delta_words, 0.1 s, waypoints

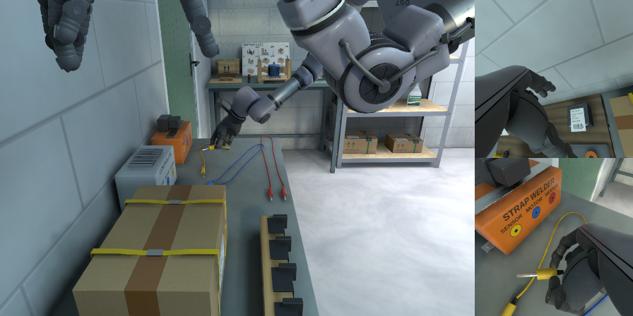R -96 444 1110, -42 83 -37, -26 28 92, 2, tips 13 33 108, 22 56 109, 5 45 63, -12 43 56, -28 40 51. L -82 24 301, 0 100 0, 93 0 38, 96, tips 15 12 123, 26 -105 124, 5 -106 125, -16 -106 122, -40 -102 103. Base. Camera 498, -1 40 92, 100 2 0

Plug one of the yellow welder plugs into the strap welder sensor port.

R left 9 down 5 away 15 cw 14 tipright 2 close 2t503510496i499492496m500500500r500500500l500500500 L right 0 B500500500
